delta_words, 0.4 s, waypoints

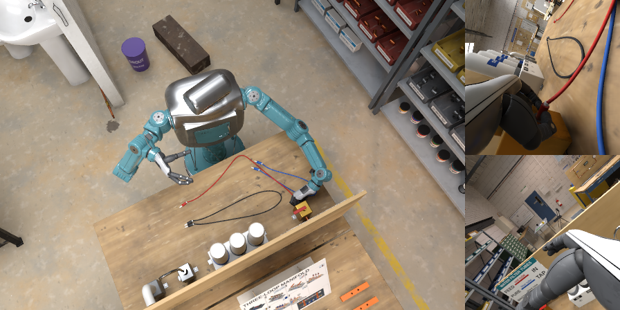R -217 1327 494, 99 10 9, 8 9 -99, 96, tips 15 -12 123, 21 106 124, 4 106 125. L 276 1852 465, -7 88 -46, 90 25 35, 0, tips 22 -36 105, 18 -57 107, 6 -45 63. Base. Camera 1897, -3 93 38, 100 3 0

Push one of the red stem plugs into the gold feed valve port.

R right 1 down 1 near 2 tipaway 0 L left 2 away 4 ccw 1 close 1t498485492i504516490m500500500 B500500500
